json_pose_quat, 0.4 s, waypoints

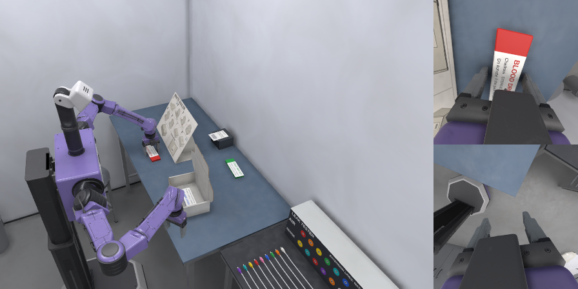R 385 -330 1001, 0 0 -100, 64 -77 0, 72. L 449 466 819, -1 0 -100, -99 -12 1, 77. Base. Camera 158 -1265 2222, 31 73 -61, 93 -36 4
{"right": {"position": [0.385, -0.330, 1.001], "rotation": [0.000, 0.941, 0.340, 0.001], "gripper": 0.072}, "left": {"position": [0.449, 0.466, 0.819], "rotation": [0.004, 0.749, -0.663, -0.002], "gripper": 0.077}, "base": [0.000, 0.000, 0.000]}

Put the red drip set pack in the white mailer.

{"left": {"position": [0.448, 0.466, 0.813], "rotation": [0.002, 0.749, -0.663, -0.001]}}
